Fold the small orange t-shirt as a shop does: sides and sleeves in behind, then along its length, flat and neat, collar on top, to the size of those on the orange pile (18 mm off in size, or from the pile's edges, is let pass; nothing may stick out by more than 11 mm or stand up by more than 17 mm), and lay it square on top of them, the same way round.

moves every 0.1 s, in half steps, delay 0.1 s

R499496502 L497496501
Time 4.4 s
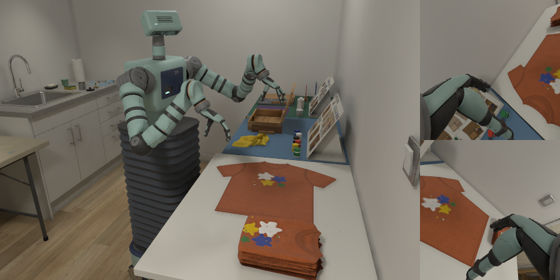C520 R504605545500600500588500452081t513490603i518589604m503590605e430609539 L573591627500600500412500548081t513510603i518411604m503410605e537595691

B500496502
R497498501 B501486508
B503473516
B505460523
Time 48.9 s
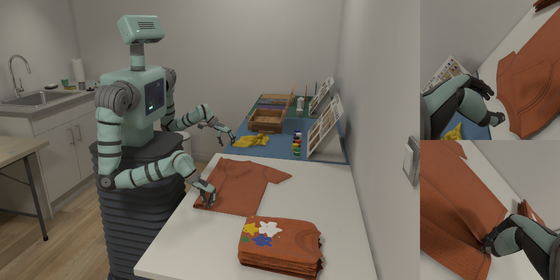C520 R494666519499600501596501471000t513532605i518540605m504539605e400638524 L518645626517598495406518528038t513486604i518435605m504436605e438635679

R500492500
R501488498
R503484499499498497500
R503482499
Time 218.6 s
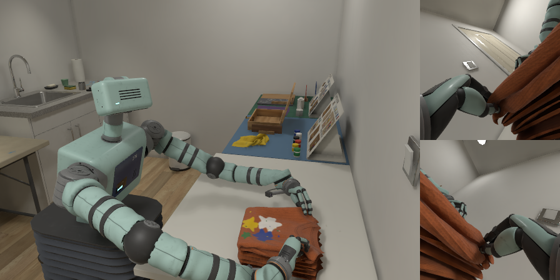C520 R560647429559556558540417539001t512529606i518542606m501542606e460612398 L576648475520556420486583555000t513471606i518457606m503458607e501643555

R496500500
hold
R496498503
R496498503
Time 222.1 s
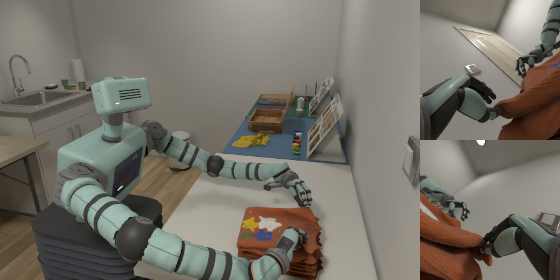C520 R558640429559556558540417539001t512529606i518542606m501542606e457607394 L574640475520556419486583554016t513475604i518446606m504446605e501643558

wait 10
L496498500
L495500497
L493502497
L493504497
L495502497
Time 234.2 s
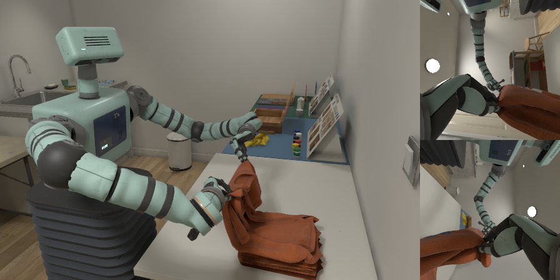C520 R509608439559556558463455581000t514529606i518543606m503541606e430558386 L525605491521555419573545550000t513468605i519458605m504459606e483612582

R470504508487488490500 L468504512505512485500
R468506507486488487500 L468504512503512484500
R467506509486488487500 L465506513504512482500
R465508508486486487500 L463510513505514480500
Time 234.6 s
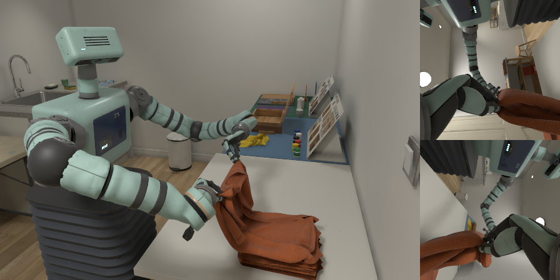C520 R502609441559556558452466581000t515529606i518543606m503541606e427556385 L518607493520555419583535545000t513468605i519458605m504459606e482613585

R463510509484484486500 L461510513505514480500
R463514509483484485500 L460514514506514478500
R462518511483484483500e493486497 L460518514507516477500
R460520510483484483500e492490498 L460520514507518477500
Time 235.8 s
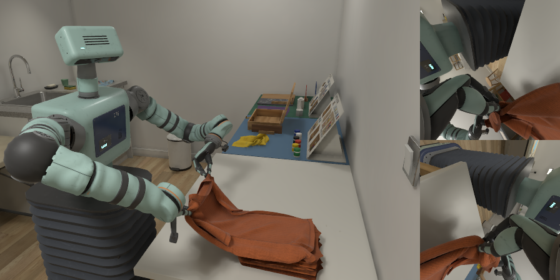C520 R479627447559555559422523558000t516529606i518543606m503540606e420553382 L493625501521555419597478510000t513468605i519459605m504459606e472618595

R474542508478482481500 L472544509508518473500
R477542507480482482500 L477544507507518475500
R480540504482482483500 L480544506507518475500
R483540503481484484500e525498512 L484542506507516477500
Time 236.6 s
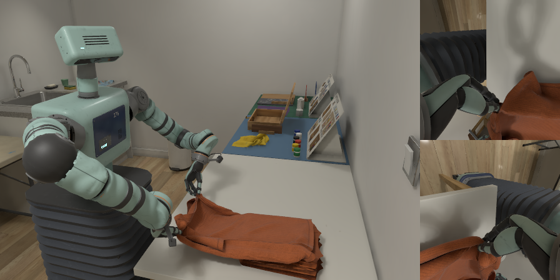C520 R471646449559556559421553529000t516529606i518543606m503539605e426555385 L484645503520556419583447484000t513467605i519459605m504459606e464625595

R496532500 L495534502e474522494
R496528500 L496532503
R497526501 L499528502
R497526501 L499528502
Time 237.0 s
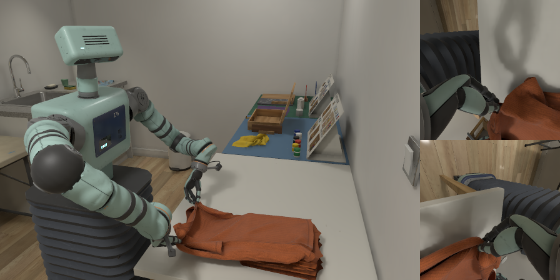C520 R470654449559556558421553529000t516529606i518543606m503539605e428561385 L483654503520556419583447484000t513467605i519459605m504459606e459630594

R500524500 L499526502
R500522500 L500526500
R500522500 L502522501
R500512500 L499512502
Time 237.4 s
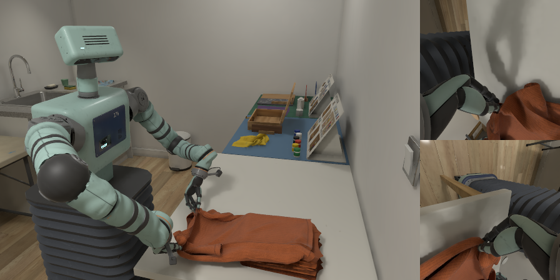C520 R470660449559556558421553529000t516529606i518543606m503539605e430566386 L484660503520556419583447484000t513467605i519459605m504459606e456632593

hold
hold
hold
hold
hold
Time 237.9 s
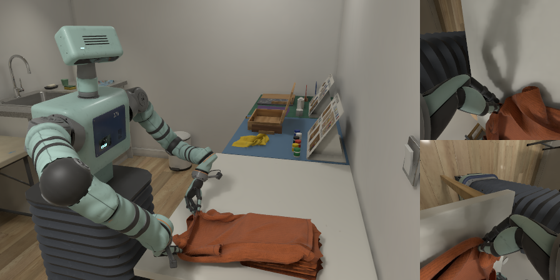C520 R471662449559556558421553529000t516529606i518543606m503539605e430567386 L484662503520556419583447484000t513467605i519459605m504459606e455633593

R499496497 L502498501
hold
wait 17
R500494500 L500494500
R504480500504502502500 L504478500498496504500
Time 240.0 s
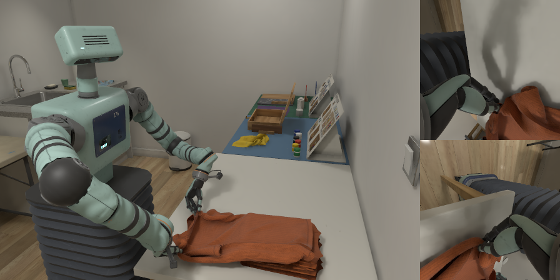C520 R471662448559556558421553529000t516529606i518543606m503539605e430567386 L484662503520556420583447484000t513467605i519459605m504459606e455633593

R507462499506506505500 L510462498497494507500
R510454498506508507500 L512456497498494510500
R510454498506506507500 L512454497498494510500e524484496
R512452497508506506500 L514452498498494510500e524484496
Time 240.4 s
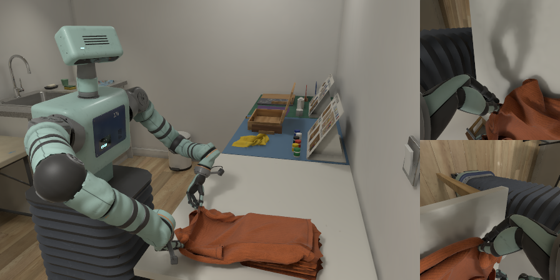C520 R473656448559556558420550534000t516529606i518543606m503539605e428564385 L486656502520556419586450488000t513467605i519459605m504459606e459630593

R514450498510508507500 L514450498498492510500
R515448496507508508500 L517448497498492510500
R517446497507508508500 L520444496497492512500
R520442496509508509500 L521442497497492512500
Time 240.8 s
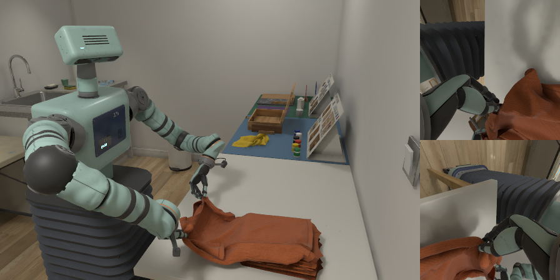C520 R476645447559556558420543541000t516529606i518543606m503539605e425559384 L490645502521556420590457493000t513467605i519459605m504459606e465626593

R520440496511508510500 L522440495497492512500
R522436495511510510500e495476502 L524438496496490514500e521482497
R522434495511510510500e498474504 L525436494495488515500e528474491
R527432495511510510500 L528432493495490515500e535464492
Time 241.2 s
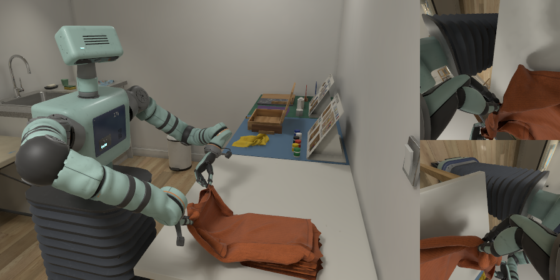C520 R481632446559556558420533550000t516529606i518543606m503539605e423554383 L495633500521556420594466501000t513468605i519459605m504459606e472620592

R529430494512512512500 L531430495495490515500e536464490
R532428493514512513500 L534428494495488515500
R535426492515514511500 L535426492496486518500
R536426490516516514500 L537424491495484520500
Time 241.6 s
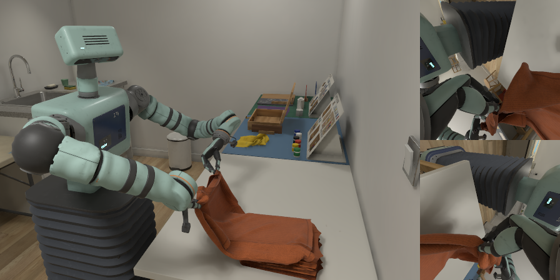C520 R488617445559556558422521559000t516529606i518543606m503539605e422549384 L503618499521556420597478510000t513468605i519459605m504459606e480612591

R539426492516516514500 L540424490492484521500
R542426491516516514500 L544424490492484521500
R547424489517516515500 L546424491494482522500
R548424487517516515500e521486516 L547426489494482522500
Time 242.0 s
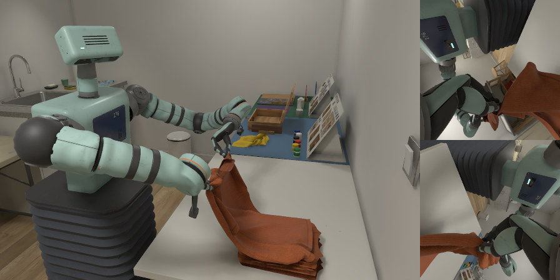C520 R497601442560556557429505570000t516529606i518543606m503539605e424546386 L512601496521556420597495522000t513468605i519459605m504459606e486603587

R548426487517518515500 L550426488492482521500
R549426490516518514500 L547426489492482521500
R546426491516516512500 L546426491492484521500
R544428490516516512500 L545426493493484519500
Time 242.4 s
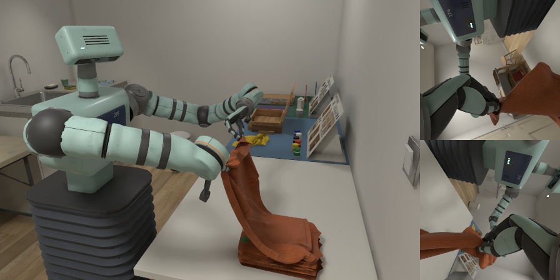C520 R509585439560556557439487578000t515529606i518542606m503539605e428543389 L524585494522556420593513535000t513468605i519459605m504459606e492593582

R544430490516516514500 L544428492495482520500
R541432493516518514500 L541432493495482520500
R537434495516520512500 L540434494493482519500
R536436495516520512500 L536434495492480518500e510472469
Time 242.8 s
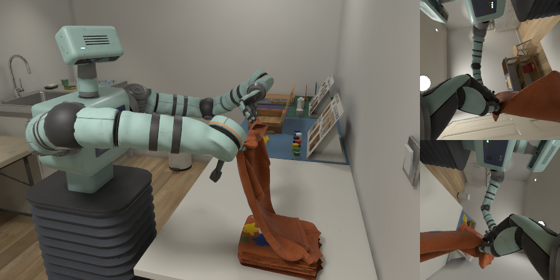C520 R519570437561556556451472582000t515529606i518542606m503539605e434542394 L534570492523556421585529545000t513468605i519459605m504459606e496583576

R534438494516520512500 L534436494492480518500e508474468
R533442496516518512500 L533442496493480519500e506472474
R530446497515518509500 L530446497494482517500e505466480
R528448497514518509500 L528448497492482516500
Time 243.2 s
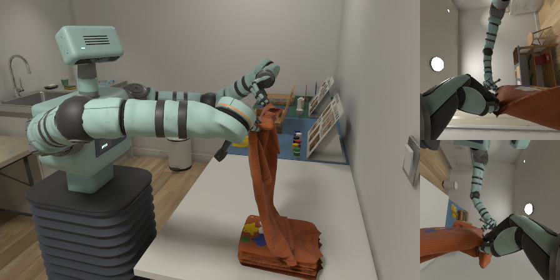C520 R528557436563556554467457584000t515529606i518542606m503539605e438540398 L543557490526556421572543554000t513468605i519459605m504459606e498577570

R525448498513516510500 L525448498493484514500
R525452498514514509500 L523452498496484514500
R523456498514514509500 L523454498496484514500
R521458499512514508500 L523456498494486513500
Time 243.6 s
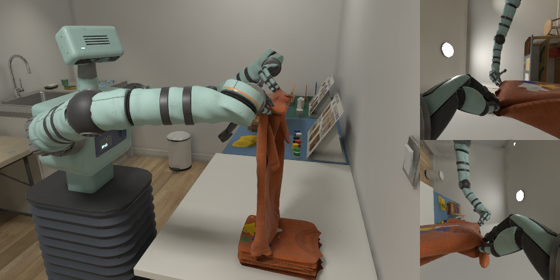C520 R535546435565556552480446582000t515529606i518542606m503539605e441538402 L550546489529556422559554560000t513467605i519459605m504459606e498569567

R520458500510514507500 L521458499494488513500
R520458500510512507500 L519460498494488513500
R516462499510512507500 L516462499495488511500
R509478500 L508476502499492506500
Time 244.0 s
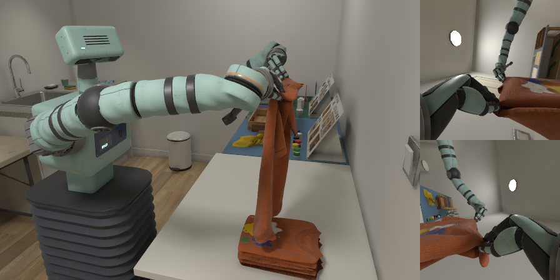C520 R540537434566556550492439579000t515529606i518542606m503539605e445537407 L555537489531555423547562563000t513467605i519459605m504459606e498562563

R499492502502502501500 L501490503499496502500
L497496501
hold
hold
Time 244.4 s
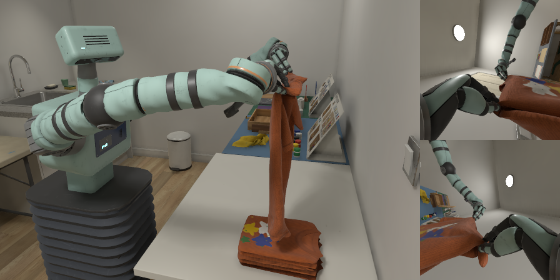C520 R542535434567556550496436577000t515529606i518542606m503539605e446537409 L557534489532556423543564564000t513467605i519459605m504459606e498560562

hold
R492498503 L494498504
L492498503
L493498501
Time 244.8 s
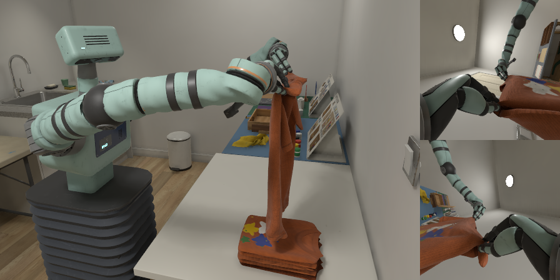C520 R542535434567556550496436577000t515529606i518542606m503539605e446537408 L557534489532555423543564564000t513467605i519459605m504459606e498560563

hold
hold
hold
hold
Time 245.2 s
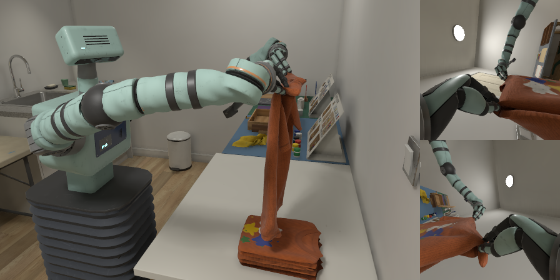C520 R542535434567556550496436577000t515529606i518542606m503539605e446537408 L557535489532555423543564564000t513467605i519459605m504459606e498560563

hold
hold
hold
hold
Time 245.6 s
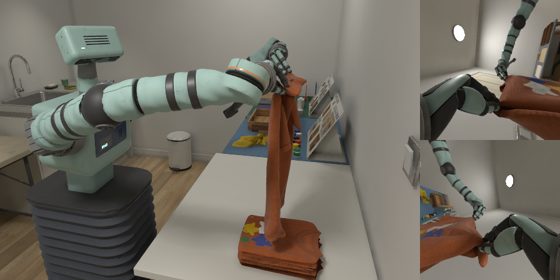C520 R542535434567556550496436577000t515529606i518542606m503539605e446537408 L557535488532555423543564564000t513467605i519459605m504459606e498560563

hold
hold
hold
hold
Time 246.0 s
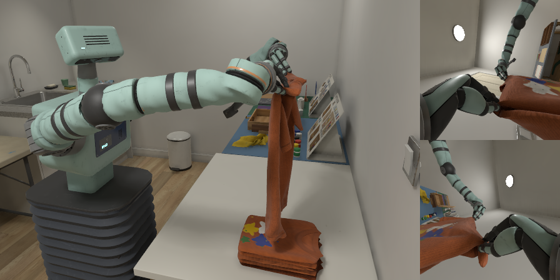C520 R542535434567556550496436577000t515529606i518542606m503539605e446537408 L557535488532555423543564564000t513467605i519459605m504459606e498560563

hold
hold
hold
hold
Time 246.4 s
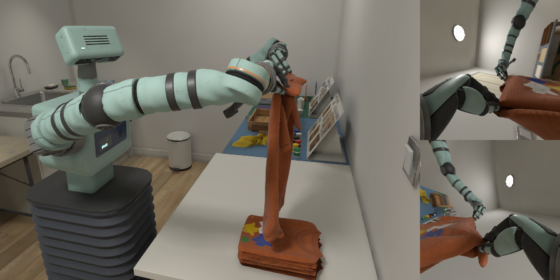C520 R542535434567556550496436577000t515529606i518542606m503539605e446537408 L557535488532555423543564564000t513467605i519459605m504459606e498560563

hold
hold
hold
hold
hold
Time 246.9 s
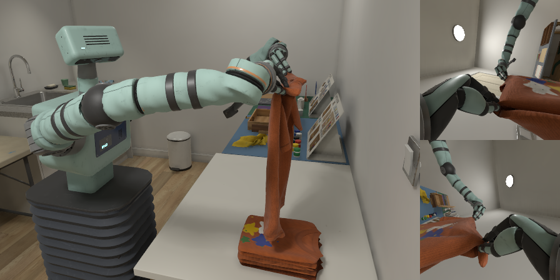C520 R542535434567556550496436577000t515529606i518542606m503539605e446537408 L557535488532555423543564564000t513467605i519459605m504459606e498560563

hold
hold
hold
hold
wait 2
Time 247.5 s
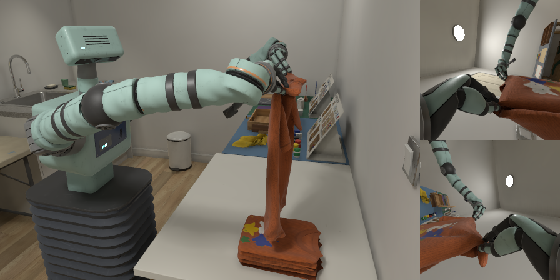C520 R542535434567556550496436577000t515529606i518542606m503539605e446537408 L557535488532555423543564564000t513467605i519459605m504459606e498560563

hold
hold
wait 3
B500501500
B500506500
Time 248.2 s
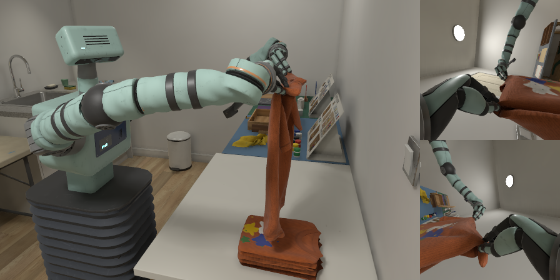C520 R542535434567556550496436577000t515529606i518542606m503539605e446537408 L557535488532555423543564564000t513467605i519459605m504459606e498560563

B501516500
B502527501
R500496520 B502537501
B502546501
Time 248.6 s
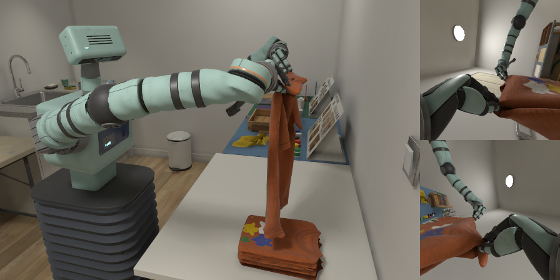C520 R544535441567555550496436577000t515529606i518542606m503539605e448536415 L559534495532556423543563564000t513467605i519459605m504459606e500560569

B503554502
B503559502
B503562502
B503564502
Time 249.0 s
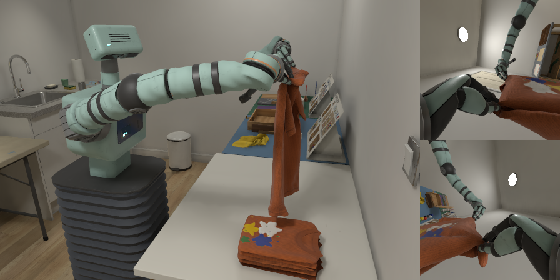C520 R553535467566556550495436577000t515529606i518542606m503539605e456536437 L568535521532555423542564564000t513467605i519459605m504459606e508560592

B504565502
B504563502
B503560502
B503555501
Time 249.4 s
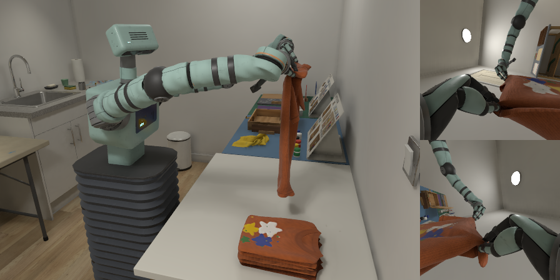C520 R563535495566556550495437577000t515529606i518542606m503539605e465536464 L577535549533555423542564564000t513467605i519459605m504459606e517560619

B503547501
B502539501
B501530501
B501519501
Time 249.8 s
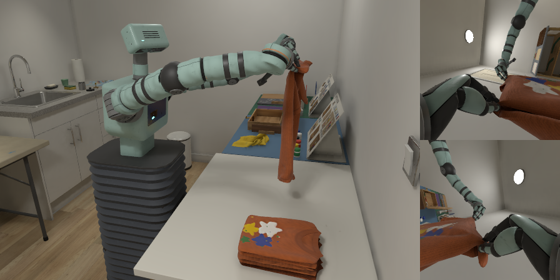C520 R569535515566556550495437577000t515529606i518542606m503539605e473536484 L584535569533555423542564564000t513467605i519459605m504459606e523560640

B501508500
hold
hold
hold
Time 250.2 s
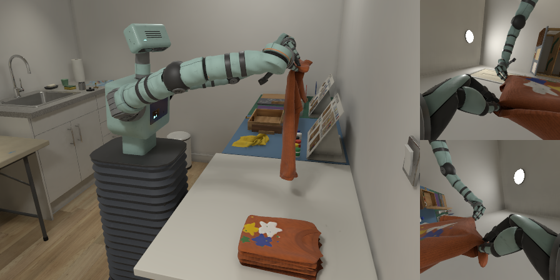C520 R570535517566556551495436577000t515529606i518542606m503539605e474536489 L584535571533555424542564564000t513467605i519459605m504459606e525560645

hold
hold
hold
hold
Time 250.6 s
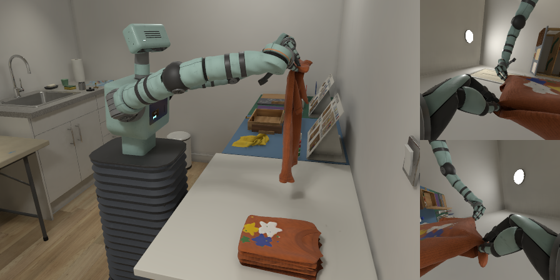C520 R570535517566556551495436577000t515529606i518542606m503539605e474536489 L584535572533555424542564564000t513467605i519459605m504459606e525560645

hold
hold
hold
hold
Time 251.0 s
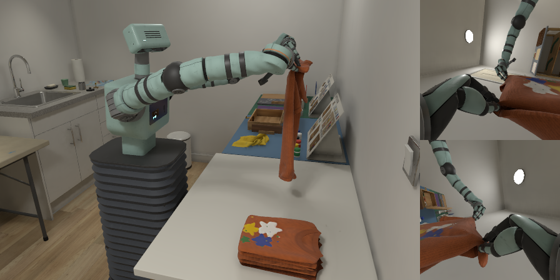C520 R570535517566556551495436577000t515529606i518542606m503539605e474536489 L584535571533555424542564565000t513467605i519459605m504459606e525560645

hold
hold
hold
hold
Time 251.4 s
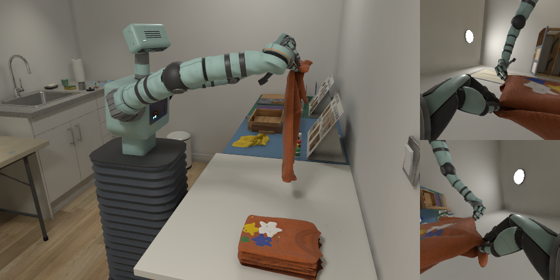C520 R570535517566556551495436577000t515529606i518542606m503539605e474536489 L584535572533555424542564564000t513467605i519459605m504459606e525560645

hold
hold
hold
hold
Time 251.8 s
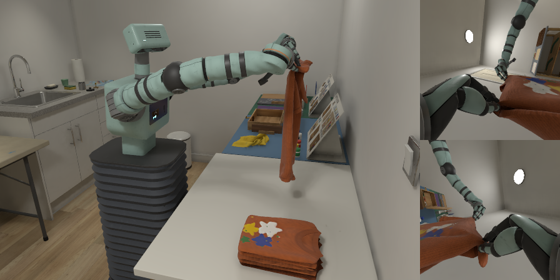C520 R570535517566556551495436577000t515529606i518542606m503539605e474536489 L584535571533555424542564565000t513467605i519459605m504459606e525560645

hold
hold
hold
hold
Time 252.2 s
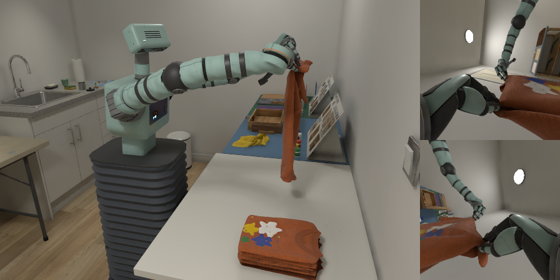C520 R570535517566556551495436577000t515529606i518542606m503539605e474536489 L584535572533555424542564564000t513467605i519459605m504459606e525560645

hold
hold
hold
hold
hold
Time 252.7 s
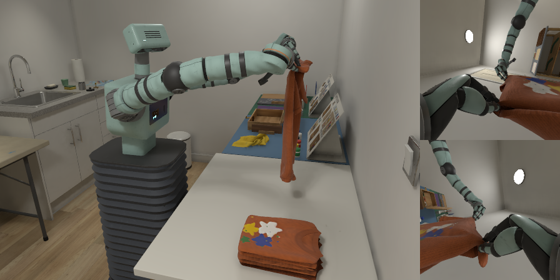C520 R570535517566556551495436577000t515529606i518542606m503539605e474536489 L584535572533555424542564564000t513467605i519459605m504459606e525560645

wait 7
R504498502504506502500 L504498500498494504500
R515500501507512503500 L516500499497488507500
R520500500509516504500 L522502499494486508500
R524500500511518505500 L525500498493484510500
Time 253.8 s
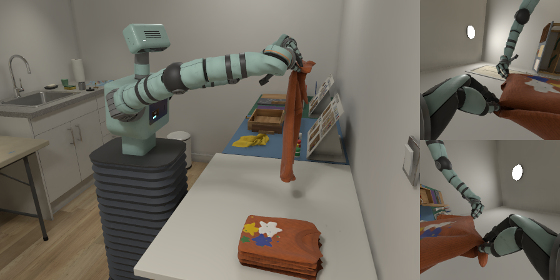C520 R573535517568555549500434575000t515529606i518542606m503539605e475537489 L587535571535555424536567565000t513467605i519458605m504459606e525561645

R529502500512520508500 L529500498492480512500
R530502501514522509500 L532502497491478514500
R535500501514524507500 L537502497491476514500
R538500500514526507500 L537502497491476514500
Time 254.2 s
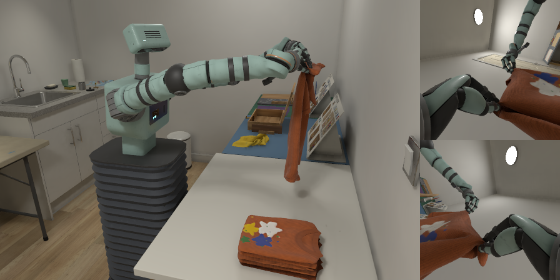C520 R581536516571555543516427567000t515529606i518542605m503539605e476538490 L595536570541555427519573565000t513467605i519458605m504459606e525562644

R536502499516526508500 L535502496491476514500
R533502500514524507500 L533500496491478514500
R529500500513522506500 L530500497494480513500
R524500500511520505500 L525500498494482513500
